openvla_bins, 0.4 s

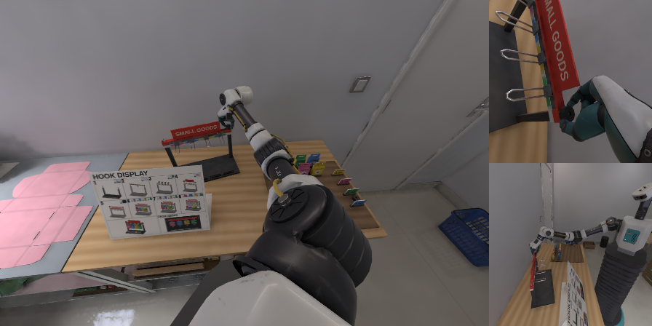R -87 -198 868, 11 51 86, -90 -31 30, 13, tips 15 28 124, 16 66 125, 7 45 63, -10 43 56, -22 42 51. Base. Head -56 46. Camera 732, 0 -69 -72

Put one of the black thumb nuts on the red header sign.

128 128 128 128 128 128 64 127 112 130 127 143 130 128 127 132 128 127 131 128 126 130 128 128 128 128 128
